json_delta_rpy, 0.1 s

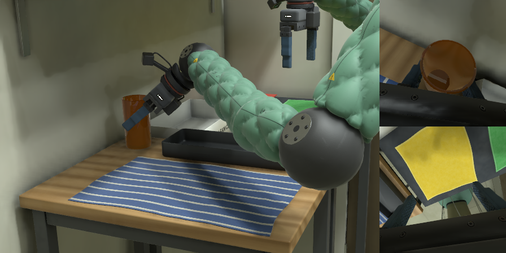R 541 47 1035, 0 0 -100, 0 -100 0, 110. L 795 371 922, 68 36 -64, 47 -88 0, 61. Camera -97 1258 1260, 61 -74 -28, -78 -62 -4

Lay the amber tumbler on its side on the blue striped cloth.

{"left": {"position": {"x": -0.9, "y": -0.2, "z": 13.9}, "grip": 0.46}}
